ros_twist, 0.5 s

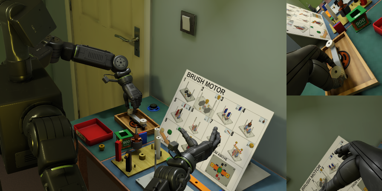R 505 -220 249, 42 89 16, 90 -43 1, 81, tips 13 -10 103, 18 89 104, 3 90 105, -11 90 102, -24 88 86. L 526 307 53, -1 1 -100, -25 97 1, 12, tips 12 -22 104, 12 -57 105, 6 -36 62, -8 -33 56, -18 -33 50. Base. Camera -98 -1059 884, 40 80 -45, 90 -45 0

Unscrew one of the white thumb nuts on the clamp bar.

right_twist: {linear: {x: 0.000, y: 0.000, z: 0.000}, angular: {x: 0.00, y: 0.00, z: 0.00}}
right_gripper: {position: 0.081}
right_thumb: {thumb_x: 0.000, thumb_y: 0.000, thumb_z: 0.000}
right_index: {index_x: 0.000, index_y: 0.000, index_z: 0.000}
right_middle: {middle_x: 0.000, middle_y: 0.000, middle_z: 0.000}
right_ring: {ring_x: 0.000, ring_y: 0.000, ring_z: 0.000}
right_little: {little_x: 0.000, little_y: 0.000, little_z: 0.000}
left_twist: {linear: {x: -0.003, y: 0.000, z: -0.005}, angular: {x: 0.02, y: 0.00, z: 1.67}}
left_gripper: {position: 0.000}
left_thumb: {thumb_x: 0.003, thumb_y: -0.036, thumb_z: -0.010}
left_index: {index_x: 0.007, index_y: 0.038, index_z: -0.012}
left_middle: {middle_x: 0.000, middle_y: 0.000, middle_z: -0.010}
left_ring: {ring_x: 0.000, ring_y: 0.000, ring_z: -0.008}
left_little: {little_x: 0.002, little_y: 0.000, little_z: -0.008}
cmd_vel: {linear: {x: 0.000, y: 0.000}, angular: {z: 0.000}}
